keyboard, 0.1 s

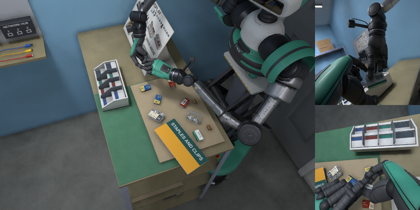R -27 903 855, 61 57 -55, -71 70 -5, 9, tips 15 37 124, 24 61 125, 6 61 125, -10 43 56, -22 42 51. L -13 906 842, -56 69 46, 71 69 -16, 44, tips 15 -6 125, 15 -87 126, 7 -44 74, -10 -41 65, -22 -39 59. Base. Camera 1926, 2 82 57, 100 -3 0

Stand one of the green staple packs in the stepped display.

R> a6 r3 w3 j1 x9 L> d7 r4 s3 k1 e1 x1
